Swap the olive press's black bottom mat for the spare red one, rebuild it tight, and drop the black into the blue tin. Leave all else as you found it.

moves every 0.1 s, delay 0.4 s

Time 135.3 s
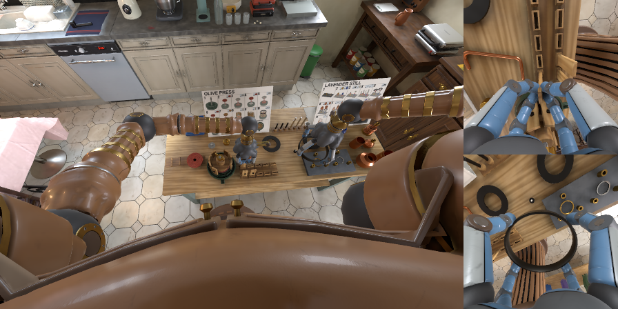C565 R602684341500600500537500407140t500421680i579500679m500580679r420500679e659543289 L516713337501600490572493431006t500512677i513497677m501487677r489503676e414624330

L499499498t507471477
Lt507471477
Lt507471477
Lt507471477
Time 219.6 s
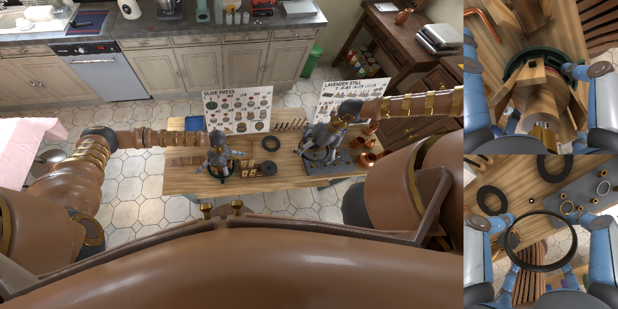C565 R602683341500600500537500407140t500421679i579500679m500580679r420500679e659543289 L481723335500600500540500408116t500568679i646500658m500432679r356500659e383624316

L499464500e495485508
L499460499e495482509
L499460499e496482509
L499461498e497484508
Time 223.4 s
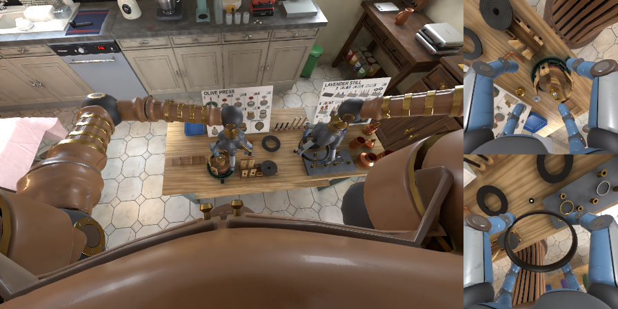C565 R601683341500600500537500407140t500421679i579500679m500580679r420500679e659543289 L498686335500600500502500400130t500579679i571500679m500430679r428500679e394605333

L515504499501510499500t500488500i487500500m500513500r513500500
L514505499501510499500t500487500i487500500m500513500r513500500e516496506
L513506498500509500500t500487499i487500499m500513499r513500499
L513506499500509500500t500486499i487500499m500513499r514500499
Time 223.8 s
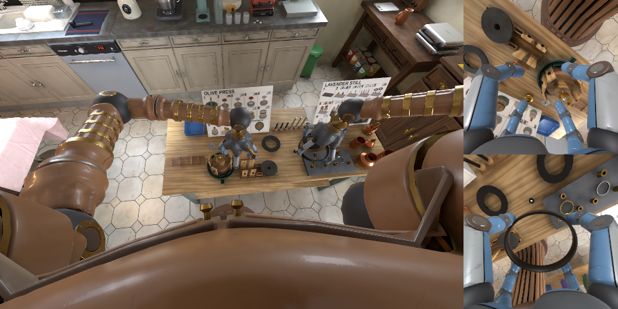C565 R601683341500600500537500407140t500421679i579500679m500580679r420500679e659543289 L505688335500600500488500401104t500568679i556500679m500444679r442500679e402605336

L513507499500509500500t500487500i487500500m500513500r513500500
L513507499500509499500t500488500i490500500m500510500r511500500
L513507498500510499500t500488500i495500500m500505500r505500500
L513508499501510500500t500491500
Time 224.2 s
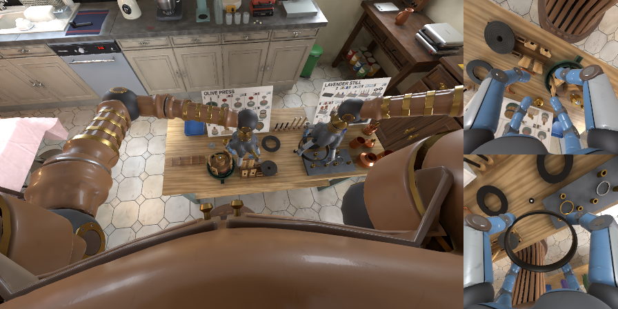C565 R601683341500600500537500407140t500421679i579500679m500580679r420500679e659543289 L512691335500600500473500404072t500551679i541500679m500460679r458500679e409604338

L512509499501509500500t500493497i488500495m500512495r512500495
L511509499500509499500t500498500i499500500m500501500r502500500
L511510499500509499500t500498499i497500499m500503499r503500499e514500502
L509511499500509500500t500489496i488500494m500512494r512500494
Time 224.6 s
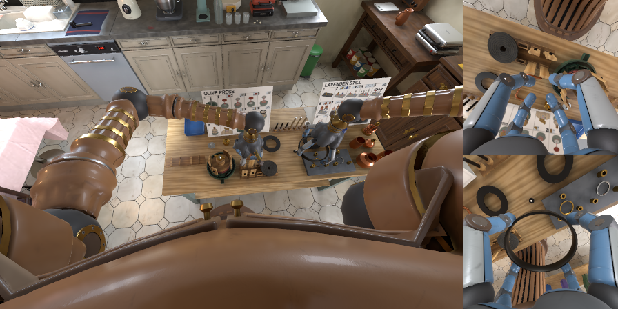C565 R601683341500600500537500407140t500421679i579500679m500580679r420500679e658543289 L518694335500600499459500409043t500535679i528500679m500472679r471500679e415605340

L507511499501509500500t500500501i503500501m500497501r497500501
L504511499501507499500t500499500i499500500m500501500r501500500
L502508498500505499500t500504503i509500504m500490504r491500504
L500503499
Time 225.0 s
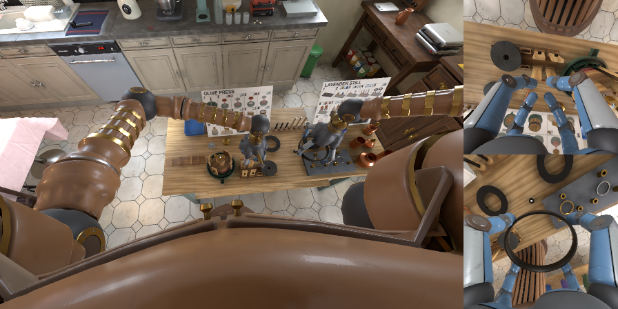C565 R601683341500600500537500407140t500421679i579500679m500580679r420500679e658543289 L524699335500600500447500415033t500529678i524500678m500476678r476500678e422606341

Li505500502m500495502
hold
hold
L499504499
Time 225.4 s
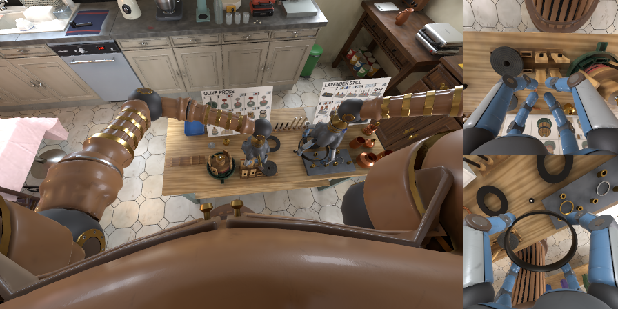C565 R601683341500600500537500407140t500421679i579500679m500580679r420500679e658543289 L526704335500600500438500422028t500526678i522500677m500478677r478500677e425607340

L498510499
L498516499
L498520499e505508497
L499518498
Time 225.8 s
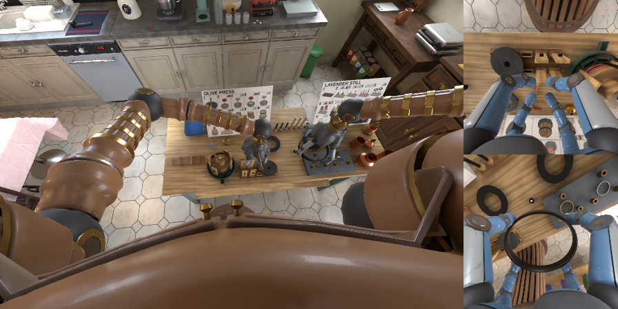C565 R601683341500600500537500407140t500421679i579500679m500580679r420500679e658543289 L526704336500600500437500422034t500527679i527500679m500473679r474500678e425607340

L499511499
L499505499
hold
hold
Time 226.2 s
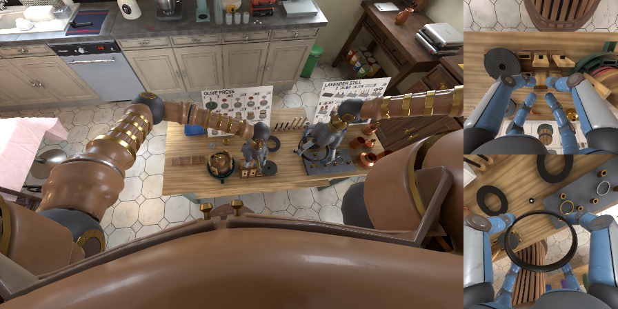C565 R601683341500600500537500407140t500421679i579500679m500580679r420500679e658543289 L526712336500600500438500422034t500527679i527500679m500473679r474500678e426610339

Lt500497500i498500500m500503500r502500500
Lt500495500i495500500m500505500r504500500
Lt500495500
Lt500495500i495500500m500505500r504500500
Lt500495500i495500500m500505500r504500500
